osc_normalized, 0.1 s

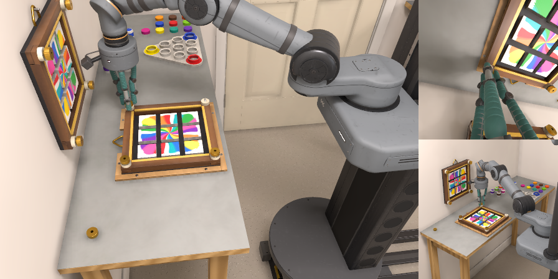R 683 -198 54, 1 0 -100, -89 45 -1, 22. Camera 544 667 700, -9 -72 -69, -99 12 0

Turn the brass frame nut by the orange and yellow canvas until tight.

[-0.006, 0.001, 0.000, 0.000, 0.000, 0.096, 0.43]
